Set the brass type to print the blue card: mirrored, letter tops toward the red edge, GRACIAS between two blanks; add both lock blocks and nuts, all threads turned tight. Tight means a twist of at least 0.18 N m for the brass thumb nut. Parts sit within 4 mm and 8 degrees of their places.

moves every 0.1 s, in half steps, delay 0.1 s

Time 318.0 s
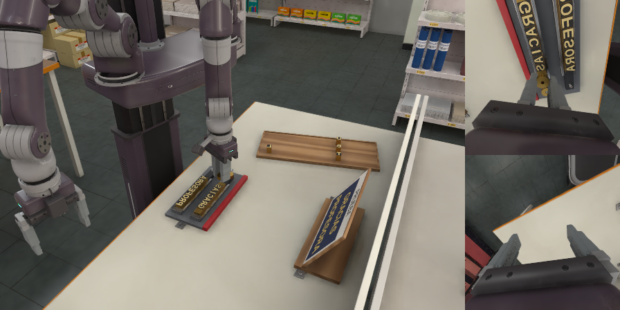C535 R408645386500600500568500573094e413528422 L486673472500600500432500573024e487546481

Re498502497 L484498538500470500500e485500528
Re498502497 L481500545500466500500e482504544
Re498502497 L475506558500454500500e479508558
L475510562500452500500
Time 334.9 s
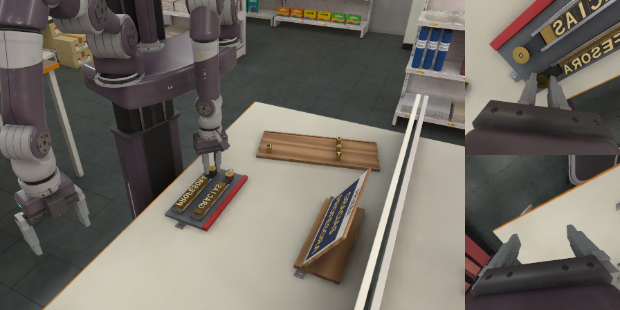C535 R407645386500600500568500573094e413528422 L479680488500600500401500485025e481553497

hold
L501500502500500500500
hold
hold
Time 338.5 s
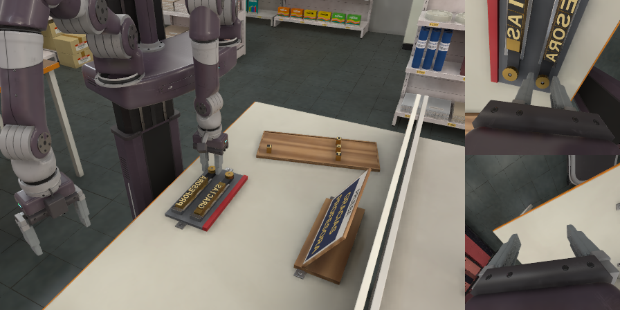C535 R408645386500600500568500573094e413528422 L479680487500600501407500536035e480553496

hold
L500498504499508498483
L500498504500522500500
L499498503498556501500
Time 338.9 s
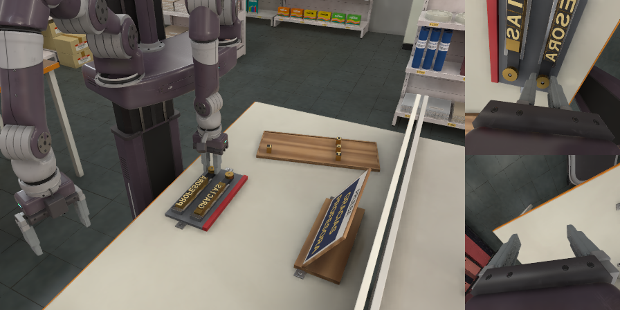C535 R408645386500600500568500573094e413528422 L479680488500600500410500543025e480553496

L499498503498590501500
L499498503501606502492
L500498504501608502500
L500498504501606502500
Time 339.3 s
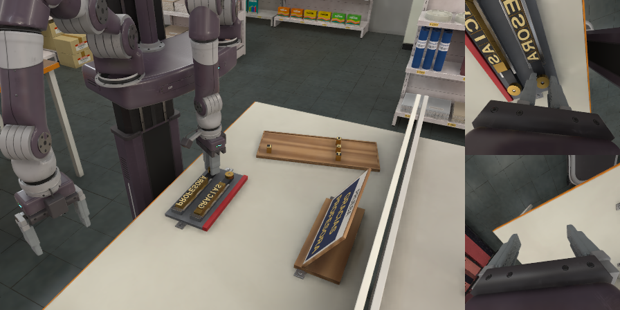C535 R408645386500600500568500573094e413528422 L479680487501600500462501593025e480553497

L500498504501608502500
L500498504501606502500
L500498504501606502500
L500498504503606501500
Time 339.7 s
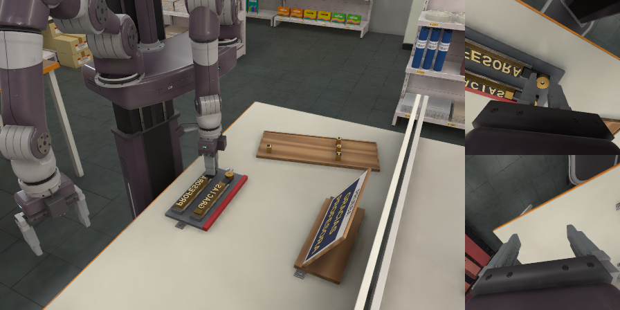C535 R408645386500600500568500573094e413528422 L479680487500600499542501591025e480553497

L500498504503602501500
Re499502498 L500498504503576501500e501500506
L500498504503548501500
L502498503502534499500
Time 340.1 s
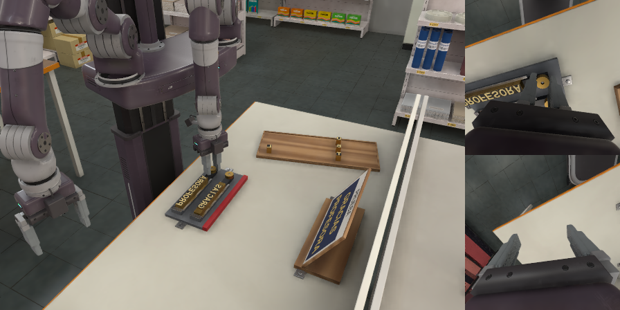C535 R408645386500600500568500573094e413528422 L479680487500600499585500552025e480553497

L502498503502532499500
L502498503502532499500
L502498503502534499500
L502498503502554499500
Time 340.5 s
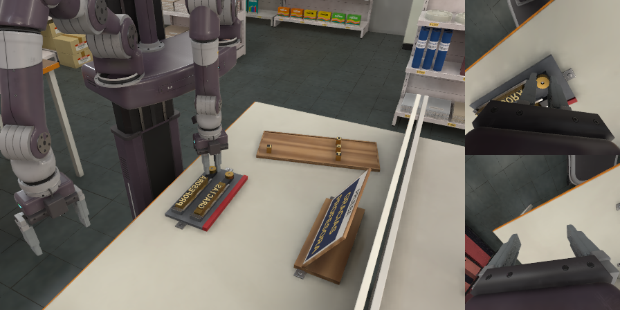C535 R407645386500600500568500573094e413528422 L479680487500600499596500528025e481553497

L502498503502584499500
L502498503502602499500
L502498503502606499500
L502498503502584499500
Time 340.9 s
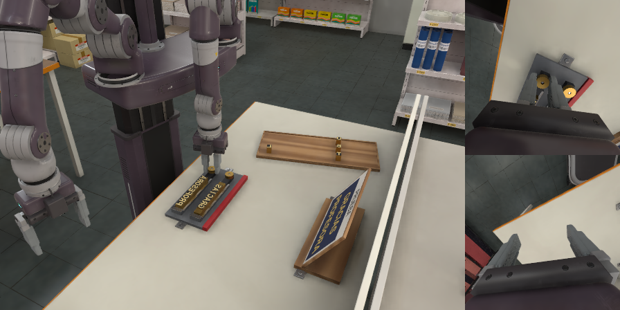C535 R407645386500600500568500573094e413528422 L479680487500600499591500459025e480553497

L502498503502556499500
L502498503502540499500
L502498503502536499500
L502498503502534499500
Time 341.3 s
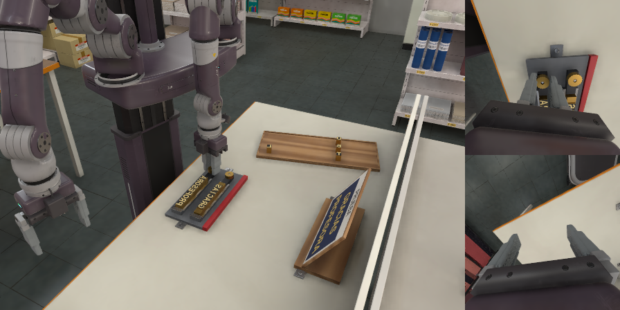C535 R408645386500600500568500573094e413528422 L479680487500600499570500429025e480553497

L502498503502534499500
L502498503502556499500
L502498503502584499500
L504498502502602499500
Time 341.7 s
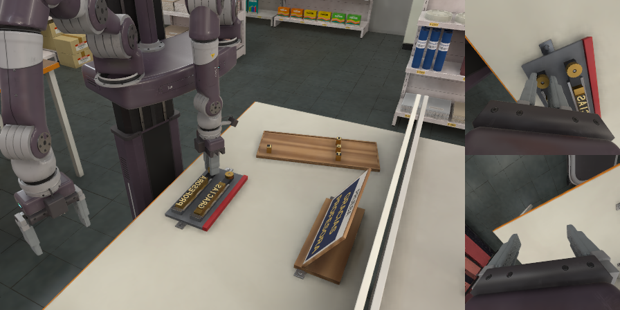C535 R408645386500600500568500573094e413528422 L479680487500600499532500405025e480553497

L504498502502606499500
L504498502502584499500
L504498502502556499500
L504498502502540499500
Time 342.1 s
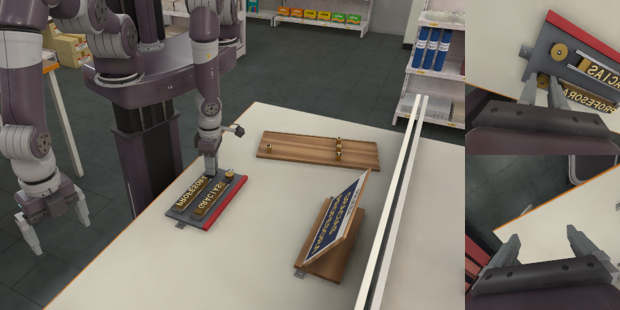C535 R407645386500600500568500573094e413528422 L479680488500600499470499405025e480553497

L504496502502534499500
L504496502502534499500
L504496502502534499500
L504496502502554499500
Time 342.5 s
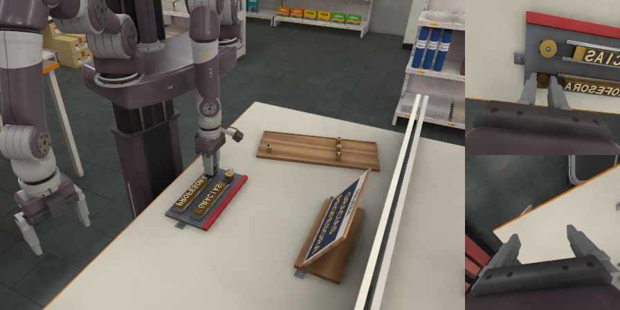C535 R407645386500600500568500573094e413528422 L479680488500600500446499416025e481553497

L504496502502584499500
L504496502502602499500
L504496502502606499500
L504496502502574499500
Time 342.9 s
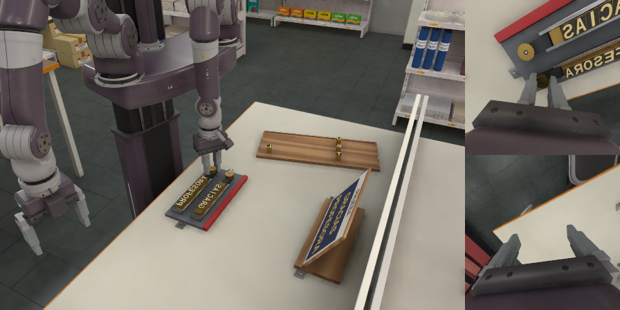C535 R407645386500600500568500573094e413528422 L479680488500600500404500473025e481553497

L503496501502530499500
hold
hold
L501500502500500500500
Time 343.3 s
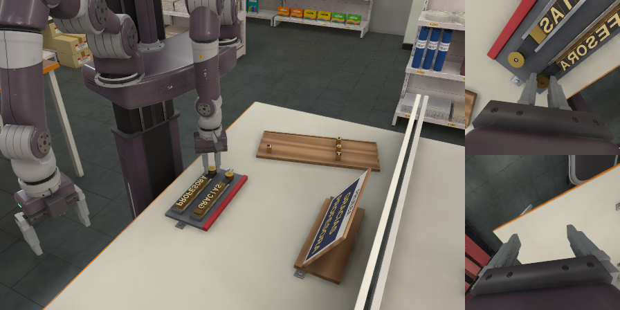C535 R408645386500600500568500573094e413528422 L479680488500600500401500487025e481553497

hold
hold
hold
L501498502500500500500
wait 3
L501498502499450498510
